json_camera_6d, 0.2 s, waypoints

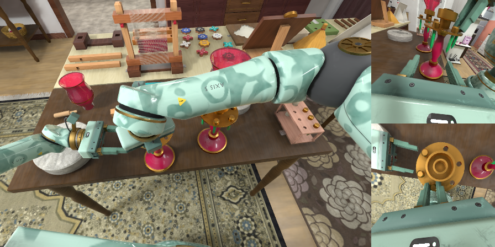R -97 46 470, -15 33 93, 89 -38 27, 16. L -191 52 570, 99 3 12, 5 80 -60, 66. Base. Camera 599, 0 -60 -80
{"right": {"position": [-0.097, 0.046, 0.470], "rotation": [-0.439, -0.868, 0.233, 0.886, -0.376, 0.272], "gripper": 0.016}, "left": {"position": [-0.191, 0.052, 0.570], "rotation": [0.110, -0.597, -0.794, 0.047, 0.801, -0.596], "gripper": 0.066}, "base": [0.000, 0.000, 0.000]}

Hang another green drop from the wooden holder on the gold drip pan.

{"right": {"position": [-0.096, 0.049, 0.474], "rotation": [-0.439, -0.868, 0.233, 0.886, -0.375, 0.271], "gripper": 0.000}, "left": {"position": [-0.192, 0.052, 0.570], "rotation": [0.109, -0.604, -0.789, 0.044, 0.796, -0.604], "gripper": 0.066}, "base": [0.000, 0.000, 0.000]}
